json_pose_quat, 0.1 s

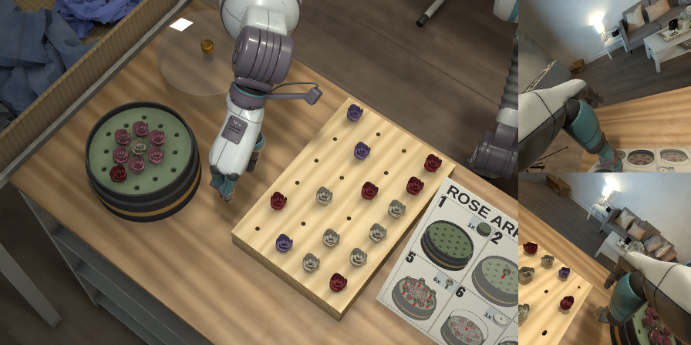R 626 -596 145, 1 -1 -100, 97 -26 1, 28, tips 21 25 153, 22 92 155, 9 54 93. L 830 -53 295, 0 0 -100, -100 0 0, 119, tips 21 13 152, 30 -130 154, 6 -130 154. Camera 1224 -335 1441, -43 -16 -89, -30 95 -3
{"right": {"position": [0.626, -0.596, 0.145], "rotation": [0.006, 0.793, 0.610, 0.002], "gripper": 0.028, "thumb": [0.021, 0.025, 0.153], "index": [0.022, 0.092, 0.155], "middle": [0.009, 0.054, 0.093]}, "left": {"position": [0.830, -0.053, 0.295], "rotation": [0.000, 0.707, -0.707, -0.001], "gripper": 0.119, "thumb": [0.021, 0.013, 0.152], "index": [0.030, -0.130, 0.154], "middle": [0.006, -0.130, 0.154]}}

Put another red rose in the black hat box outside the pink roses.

{"right": {"position": [0.619, -0.548, 0.128], "rotation": [0.002, 0.792, 0.611, 0.003]}, "left": {"position": [0.831, -0.053, 0.295]}}
